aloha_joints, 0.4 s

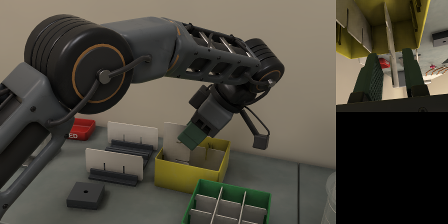R joints 10 42 65 28 93 -126, 578 -1 106, -22 51 -83, -92 -38 1, 28. Torso joints 351. Base. Camera 27 -390 467, 70 57 -42, 65 -76 4
[0.172, 0.728, 1.139, 0.488, 1.619, -2.195, 0.30, 0.351, 0.000, 0.000, 0.000]

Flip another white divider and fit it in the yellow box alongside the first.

[0.215, 0.829, 1.085, 0.622, 1.712, -2.244, 0.17, 0.351, 0.000, 0.000, 0.000]
